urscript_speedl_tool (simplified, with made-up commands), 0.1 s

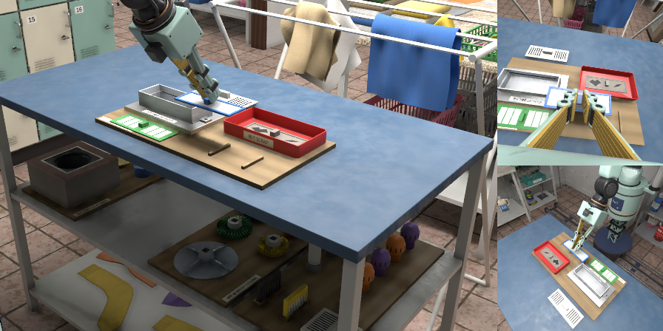R -91 508 1377, 39 81 43, 76 -2 -65, 13. Camera 645, 0 45 89, 100 0 0

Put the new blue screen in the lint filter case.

speedl(in_tool([0.059, -0.235, 0.041, 0.01, 0.09, -0.01]), a=5)
rq_move(255)
